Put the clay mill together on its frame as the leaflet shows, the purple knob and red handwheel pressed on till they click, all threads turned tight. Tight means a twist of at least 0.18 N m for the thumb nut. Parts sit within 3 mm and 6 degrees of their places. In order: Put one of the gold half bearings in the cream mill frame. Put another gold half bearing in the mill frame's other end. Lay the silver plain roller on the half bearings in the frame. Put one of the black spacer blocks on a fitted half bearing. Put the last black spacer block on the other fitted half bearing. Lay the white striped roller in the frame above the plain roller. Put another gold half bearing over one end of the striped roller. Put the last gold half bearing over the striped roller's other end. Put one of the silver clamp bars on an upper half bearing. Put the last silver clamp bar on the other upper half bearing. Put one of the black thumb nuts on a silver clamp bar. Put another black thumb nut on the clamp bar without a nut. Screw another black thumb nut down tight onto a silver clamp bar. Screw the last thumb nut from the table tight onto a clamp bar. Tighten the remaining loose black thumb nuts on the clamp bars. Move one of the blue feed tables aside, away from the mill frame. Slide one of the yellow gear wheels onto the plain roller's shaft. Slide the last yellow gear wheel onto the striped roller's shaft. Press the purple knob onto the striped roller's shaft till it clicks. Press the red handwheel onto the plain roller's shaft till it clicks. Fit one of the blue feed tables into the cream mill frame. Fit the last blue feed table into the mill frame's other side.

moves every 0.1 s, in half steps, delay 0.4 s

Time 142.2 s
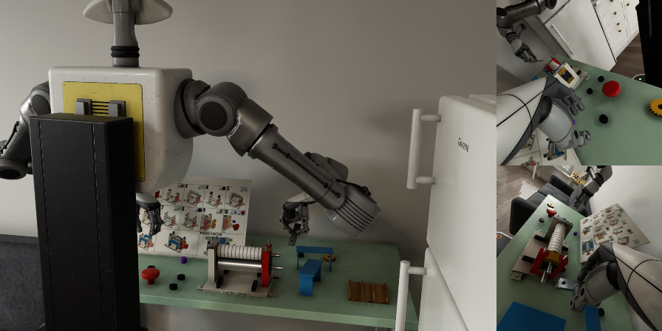C512 R537632624500600501413499549005t517536622i518565624m507549568r489546560e560583527 L414640650500600500412500548039t514477634i525421635m507421635r489456572e314577633

R436496475500472500500t501511496 L515564472499520497500
R444498477500476500500t501511496 L511556476498514499500
R457500483498482499500t501511496 L507544483500510500500
R472506489497488501500t501511496 L503532490
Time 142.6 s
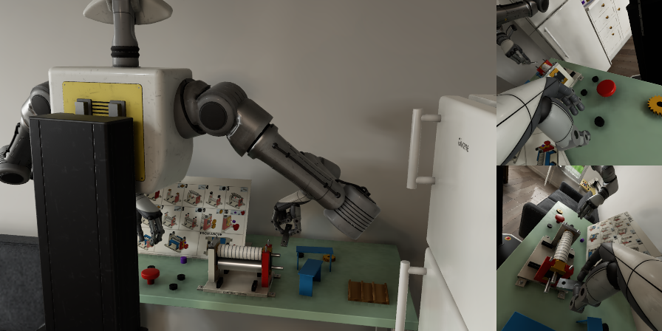C512 R528631620500600501407500536005t517536622i518565624m507549568r489546560e560584528 L417651645502600499418502557039t514477634i525421635m507421635r489456572e319583632

R483514493499494502500t501511496 L500524496
R491512495t501511496 L499514497
Rt501511496
Rt501511496
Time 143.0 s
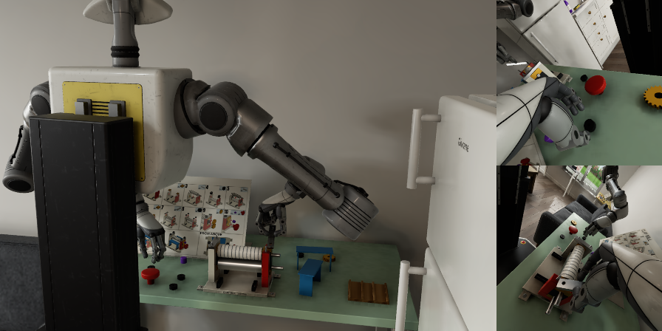C512 R518631616501600500402501522005t517536622i518565624m507549568r489546560e559584529 L419661642502600498424503565039t514477634i525421635m507421635r489456572e323587631

Rt501511496
Rt501511496
R499496497t501512496i502490495
R502488496t501512496
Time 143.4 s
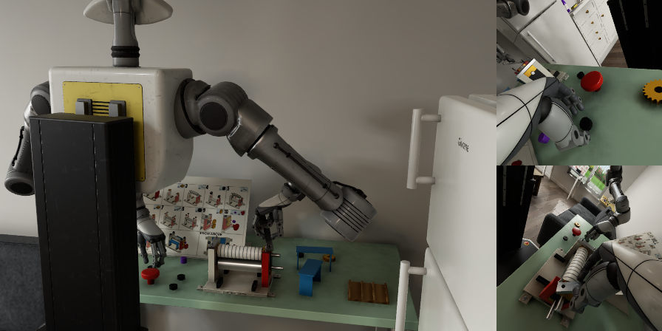C512 R516633616500600500402500519006t517535622i518565624m507549568r489546560e558585529 L420665641502600498424503565039t514477634i525421635m507421635r489456572e324589631

R504478497t501512496
R503472499t501511496
R502466508t501511496
R503460520t501511496
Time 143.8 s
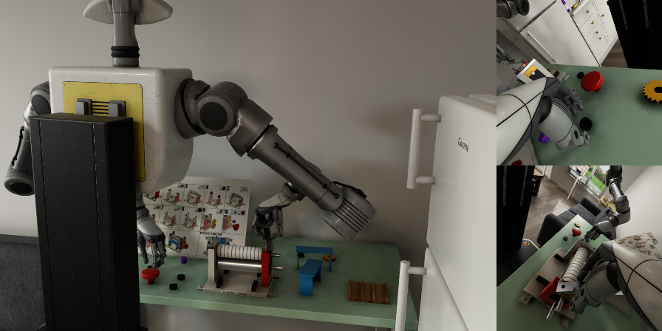C512 R516633616500600500402500519006t517535622i519565624m507549568r489546560e559585529 L419665641502600498424503565039t514477634i525421635m507421635r489456572e324589631

R503468536t501511496
R504482552t501511496
R504492561500498500500t501511496
R503496565t501511496
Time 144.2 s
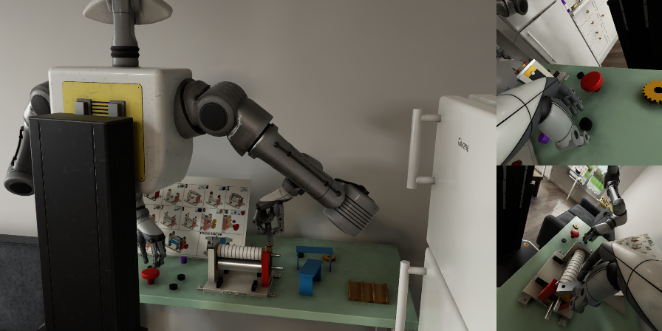C512 R517628616500600500402500519005t517536622i519565624m507549568r489546560e560583530 L419665641502600498424503565039t514477634i525421635m507421635r489456572e324589631

R503502563t501511496e484508564
R503510558t501511497
R502524551t501511497
R502538542t501511496
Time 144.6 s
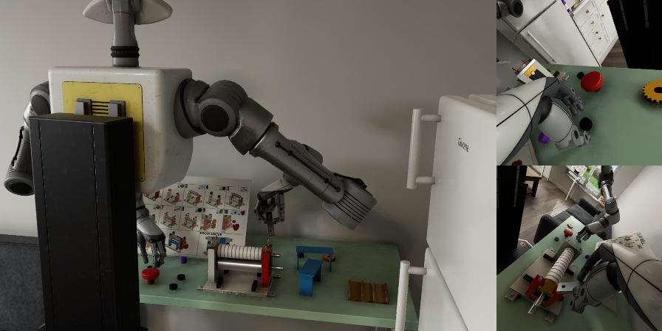C512 R518624629500600500402500518005t517536622i519565624m507549568r489546560e560582545 L419665641502600498424503565039t514477634i525421635m507421635r489456572e324589631

R503550533t501511496
R501554528t501511496
R499558522t501511496
R499560518t501511496
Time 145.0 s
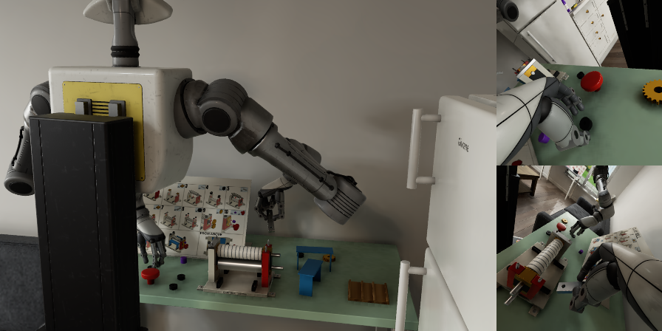C512 R519627640500600499402500518005t517536623i519565624m507549568r489546560e557584554 L419665641502600498424503565039t514477634i525421635m507421635r489456572e324589631

R499562511t501511496
R500560504t501511496
R500560500t501511496
R501556498
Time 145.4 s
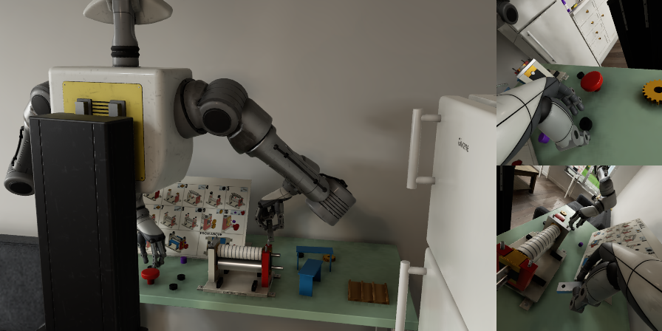C512 R519641647500600499402500518005t517536623i519565624m507549568r489546560e551588561 L419665641502600498424503565039t514477634i525421635m507421635r489456572e324589630

R499546497
R499536497
R497528501
R500522504
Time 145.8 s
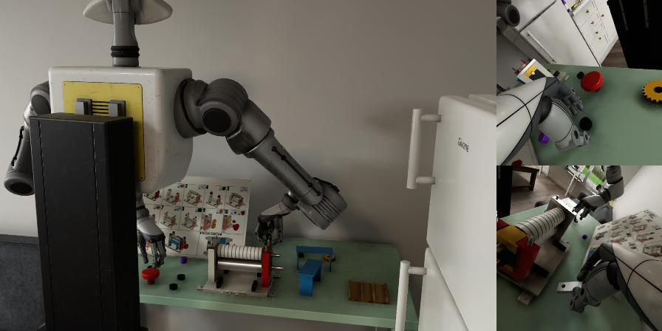C512 R519653649500600499402500518005t517536623i519565624m507549568r489546560e547591562 L419665641502600498424503565039t514477634i525421635m507421635r489456572e324589630

R501518507
R501518507
R501516507
R502514505
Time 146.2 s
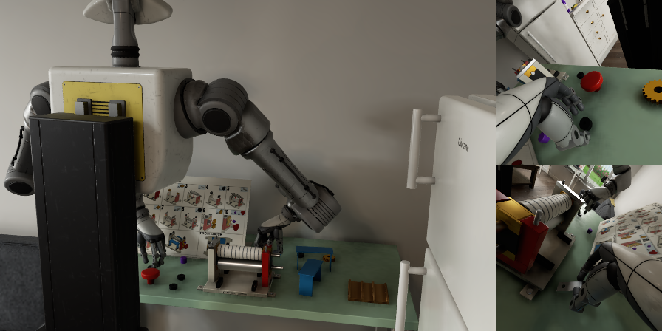C512 R519662649500600500402500518005t517536623i519565624m507549568r489546560e544593563 L419665641502600498424503565039t514477634i525421635m507421635r489456572e324589630

R502514505
R500514504
R500512504
R500510504
